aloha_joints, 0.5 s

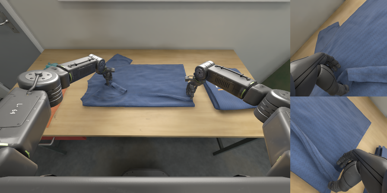R joints 64 41 -81 70 71 -69 30, 555 -268 838, -50 0 -87, 87 -1 -50, 47, tips 12 10 105, 18 69 105, 3 69 105, -10 69 102, -23 71 92. L joints 75 23 -105 42 86 -45 25, 669 234 837, -24 0 -97, -97 0 24, 46, tips 12 -10 105, 18 -69 105, 3 -69 106, -10 -69 102, -24 -71 92. Torso joints 769. Base. Head 0 54. Camera 128 0 1429, 58 0 -82, 0 -100 0
[1.316, 0.409, -1.828, 0.730, 1.502, -0.782, 0.428, 0.57, 0.012, -0.010, 0.105, 0.018, -0.069, 0.105, 0.003, -0.069, 0.106, -0.010, -0.069, 0.102, -0.024, -0.071, 0.092, 1.115, 0.721, -1.417, 1.217, 1.232, -1.201, 0.532, 0.58, 0.012, 0.010, 0.105, 0.018, 0.069, 0.105, 0.003, 0.069, 0.105, -0.010, 0.069, 0.102, -0.023, 0.071, 0.092, 0.769, 0.000, 0.000, 0.000, 0.001, 0.950]

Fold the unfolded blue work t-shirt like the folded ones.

[1.370, 0.559, -1.935, 1.099, 1.152, -0.643, 0.877, 0.58, 0.012, -0.009, 0.105, 0.017, -0.069, 0.105, 0.003, -0.069, 0.106, -0.010, -0.069, 0.102, -0.024, -0.071, 0.092, 1.036, 0.886, -1.419, 1.540, 0.940, -0.999, 0.804, 0.58, 0.013, 0.009, 0.105, 0.017, 0.070, 0.105, 0.003, 0.069, 0.105, -0.010, 0.069, 0.102, -0.023, 0.070, 0.092, 0.769, 0.000, 0.000, 0.000, 0.001, 0.950]
